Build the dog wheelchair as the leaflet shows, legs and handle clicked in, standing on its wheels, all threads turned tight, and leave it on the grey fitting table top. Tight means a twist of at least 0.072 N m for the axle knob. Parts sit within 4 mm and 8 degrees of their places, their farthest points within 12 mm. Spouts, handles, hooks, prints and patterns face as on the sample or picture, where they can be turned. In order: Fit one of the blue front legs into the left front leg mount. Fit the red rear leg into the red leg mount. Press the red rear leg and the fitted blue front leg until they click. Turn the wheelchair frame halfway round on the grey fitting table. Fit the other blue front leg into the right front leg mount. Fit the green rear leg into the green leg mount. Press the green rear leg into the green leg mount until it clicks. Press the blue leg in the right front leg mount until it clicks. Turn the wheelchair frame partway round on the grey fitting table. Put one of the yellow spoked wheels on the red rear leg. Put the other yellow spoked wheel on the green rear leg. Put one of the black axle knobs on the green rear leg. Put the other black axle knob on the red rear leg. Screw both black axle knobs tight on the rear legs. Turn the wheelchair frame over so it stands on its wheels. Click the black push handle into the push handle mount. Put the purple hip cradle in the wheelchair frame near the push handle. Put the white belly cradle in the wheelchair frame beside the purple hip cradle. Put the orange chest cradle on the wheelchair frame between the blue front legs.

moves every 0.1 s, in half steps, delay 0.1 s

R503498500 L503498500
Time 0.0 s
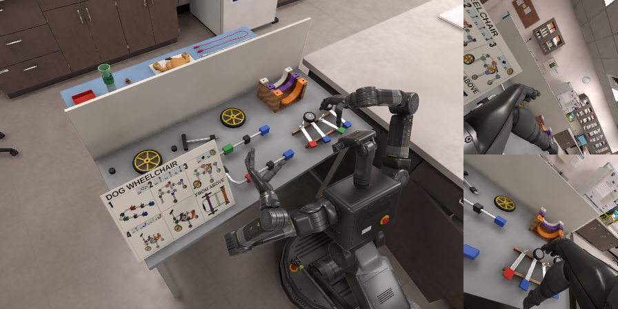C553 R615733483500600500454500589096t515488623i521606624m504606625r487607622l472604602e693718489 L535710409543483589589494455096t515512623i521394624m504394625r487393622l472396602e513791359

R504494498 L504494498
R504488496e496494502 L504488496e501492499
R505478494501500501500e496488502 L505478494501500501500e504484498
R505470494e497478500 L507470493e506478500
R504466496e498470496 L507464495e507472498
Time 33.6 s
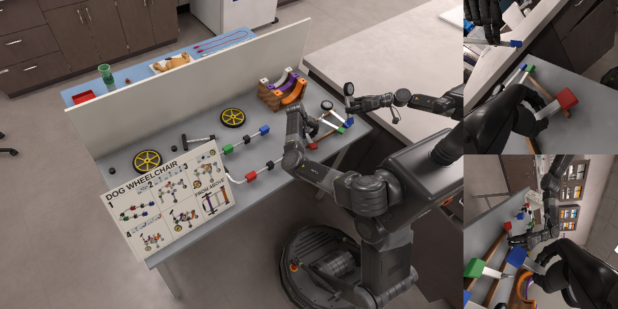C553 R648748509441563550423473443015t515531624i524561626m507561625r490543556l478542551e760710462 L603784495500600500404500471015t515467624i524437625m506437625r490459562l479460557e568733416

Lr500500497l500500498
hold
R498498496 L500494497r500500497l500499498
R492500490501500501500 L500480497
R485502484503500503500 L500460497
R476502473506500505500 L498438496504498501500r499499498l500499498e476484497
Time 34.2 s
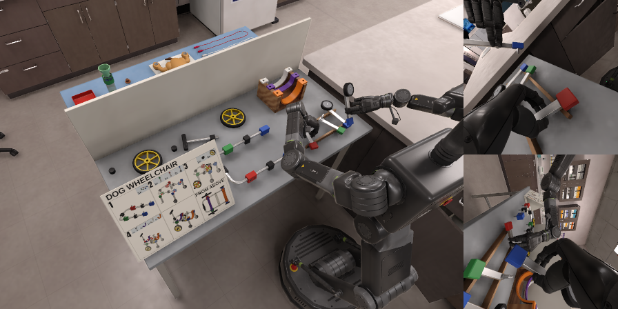C553 R647748508440562551423473443015t515531624i524561626m507561625r490543556l478542551e760710461 L603782496500600500404500471015t515467624i524437625m506437625r490460558l479459553e568733416

R469504466507500507500 L495430490509496502500
R461508457510500507500 L491440481519494506500
R454510453512500508500 L487458469529492510500r500498499
R449512449512500511500 L482472454533490511500
R448514450512500511500 L476478443533490514500
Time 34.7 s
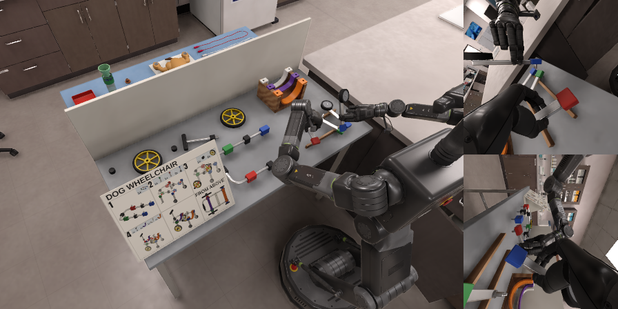C553 R637750498436554555425472440015t515531624i524561626m507561625r490543556l478542551e757714462 L601768492493598517406499466015t515467624i524437625m506437625r490458556l478458551e558733409

R448516450513502509500 L470482435533490514500
R448518453515502511500 L467486429532492515500
R447518454515502511500 L461490424532492515500
R447520454513502509500 L458494421532490515500
R447518454515504508500 L452498419531490517500
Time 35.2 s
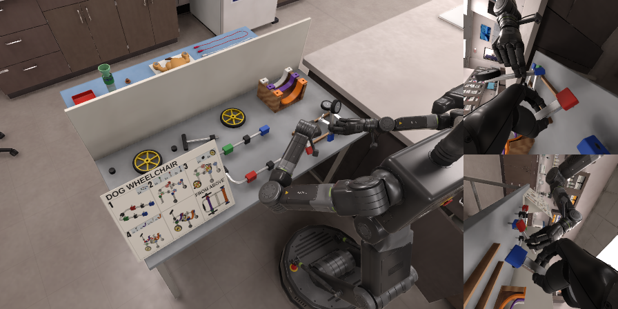C553 R623755486433540562426472438015t515531624i524561626m507561625r490543556l478542551e749720466 L592764475477587544410498457015t515467624i524437625m506437625r490457556l478458551e544739384

R447522452516504506500 L448502418531492520500
R450520451517506505500 L445504418531492520500
R450518451519506503500e437532516 L442504421531492520500
R451514450518506501500 L438506425531492520500
R450514451518506501500 L439506431531494520500
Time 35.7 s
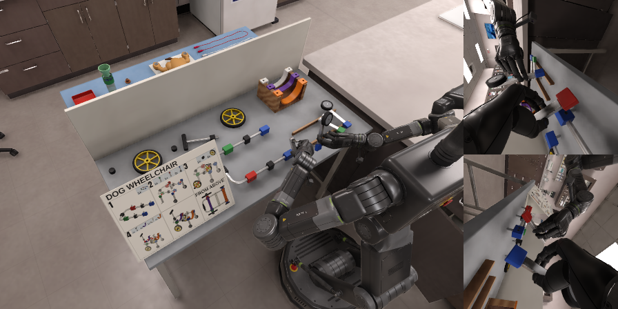C553 R609760474434527571425478438015t515531624i524561626m507561625r490543556l478542551e734728471 L577764454459566563414496449015t515467624i524437625m506437625r490457556l478458551e537736349

R450514451518508501500 L439506434531494520500
R453514454520508499500 L438506438531496520500e522460393
R454512455518506498500 L441504443529496518500e532470402
R456512460517504499500 L445504447528498517500e555494410
R454512461517504499500 L441506449529498518500e590526407
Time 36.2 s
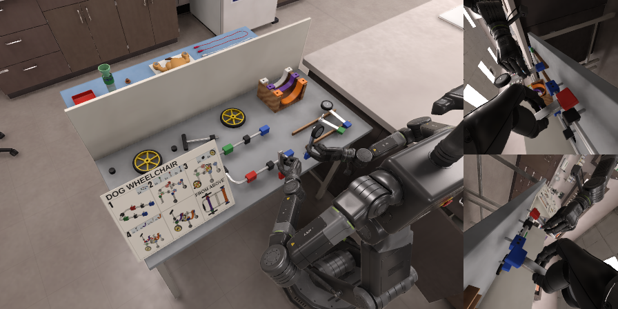C553 R596764462439514578421489440015t515531624i524561626m507561625r490543556l478542551e716739470 L560764438448538576417497445015t515467624i524437625m506437625r490457556l478458551e541725319

R451512461517506499500 L431506445531498520500
R454512464517506499500 L425506443531498520500
R460510469514504499500e445522477 L425506446531498517500
R469506480511504499500e457514485 L440506456526500513500
R478504488507502501500e470510489 L456504471519500509500t502473489
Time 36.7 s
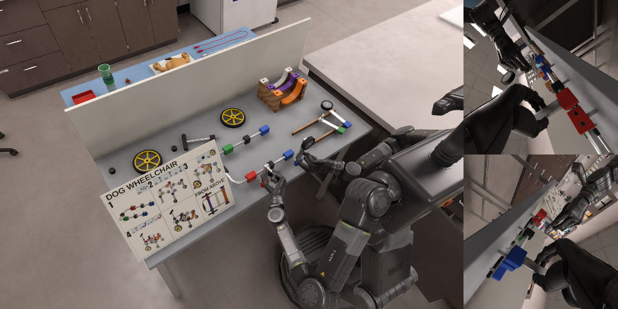C553 R584766452443502582418499443015t515531624i524561626m507561625r490543556l478542551e700747464 L541765423444508582418499443015t515467624i524437625m506437625r490457556l478458551e570736300

R488504495503502500500 L474500487510500507500
hold
R501500501500500500500
hold
hold
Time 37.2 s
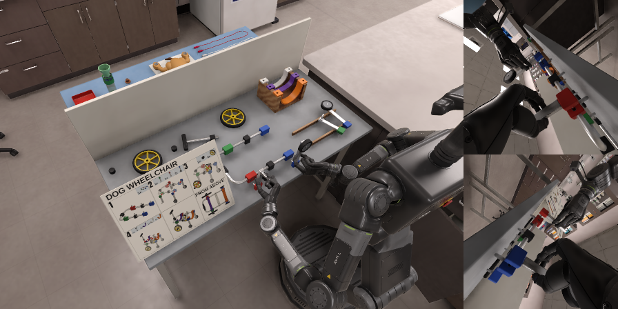C553 R582767451444500583417500444015t515531624i524561626m507561625r490543556l478542551e696749462 L536766420444500583417500444015t515467624i524438625m506437625r490457556l478458551e577741301

hold
hold
R503500506 L502498507
R503500508
hold
hold
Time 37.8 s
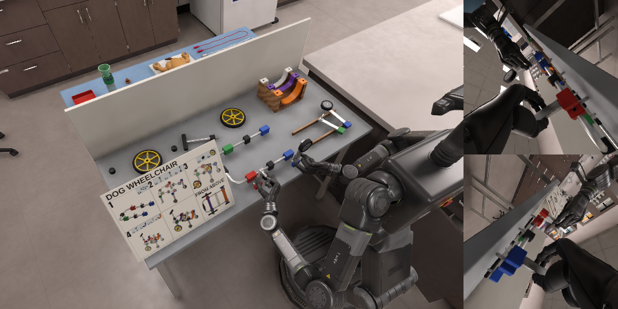C553 R582767451444500583417500444015t515531624i524561626m507561625r490543556l478542551e696749462 L536766420444500583417500444015t515467624i524438625m506437625r490457556l478458551e576741301

hold
L500498503
R499498504 L497498506500502500500
R495496509499498501500 L495496509499504499500
R493494510497498500500i498485495 L493496510
R495494512 L493496510497502500500
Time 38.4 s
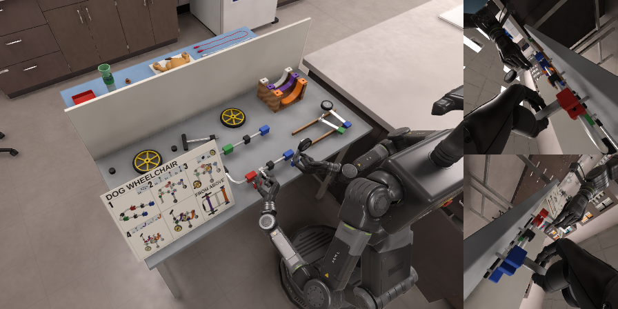C553 R581767452443500582418500443015t515531624i524561626m507561625r490543556l478542551e696748462 L535765421445501584416500445015t515467624i524438625m506437625r490457556l478458551e575741302

R495494512 L493496510
R495496512499500501500 L495496512
R495498512 L496498510
R495498512 L496500510
R495498512 L495498512
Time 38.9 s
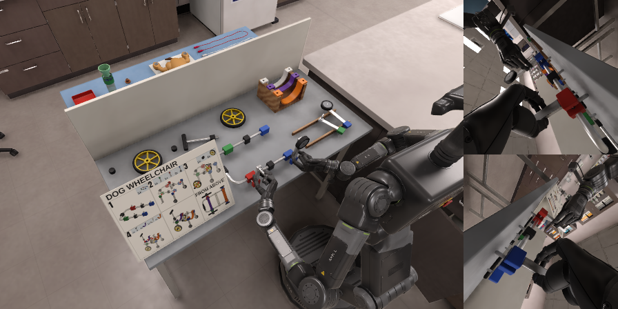C553 R580766455443501582418499443014t515531624i525560626m507561625r490543556l478542551e695747463 L534765424446502584416500446015t515467624i524438625m506437625r490457556l478458551e571740303

R496500510 L496496510
R497498506t504529488
R500498503 L499498504
R500498503
R500500503 L500500503
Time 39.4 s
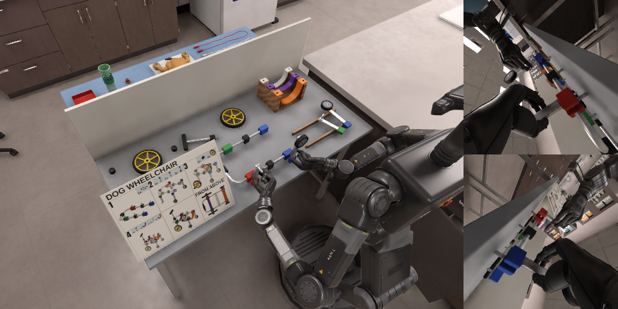C553 R579766456443501582418499443015t515531624i525560626m507561625r490543556l478542551e695747464 L532765425446501584416500446015t515467624i524437625m506437625r490457556l478458551e570741305

R500500503 L500500503
R502500504
R500500506 L502498504
R500498506 L500498506
R499498504
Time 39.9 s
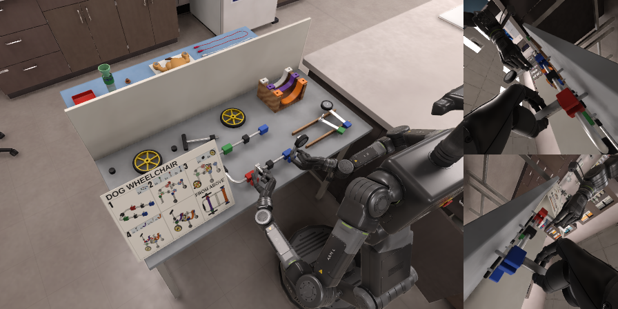C553 R578766457443501582418499443015t515531624i525560626m507561625r490543556l478542551e695747464 L532765426446501584416500446015t515467624i523438625m506437625r490457556l478458551e569741305

L499498504
R497500503 L497498503
hold
R502500504 L500498503
R502500504 L502498504
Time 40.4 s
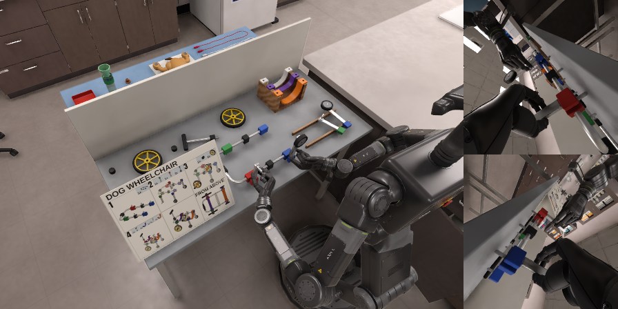C553 R578766457443501582418499443015t515531624i525560626m507561625r490543556l478542551e694747464 L532765426446501584416500446015t515467624i523437625m506437625r490457556l478458551e569741306

hold
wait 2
R502498504
R502498504499498499500
R502498504496496499500
R502498504496496499500
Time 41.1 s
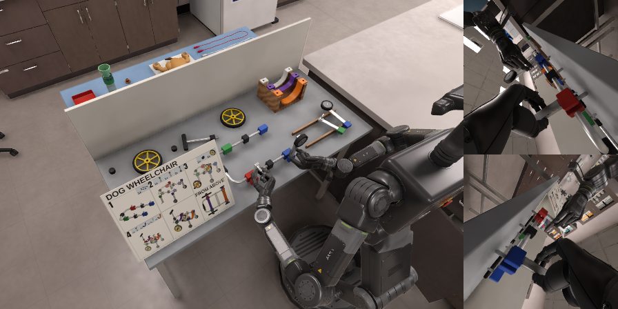C553 R578766458443501582418499443015t515531624i525560626m507561625r490543556l478542551e695746464 L532765426446501584416500446015t515467624i523438625m506437625r490457556l478458551e569741306

R502496504496498499500
R500496503 L500498503
R500498503
R499500501 L500498503
R500500503 L500500503
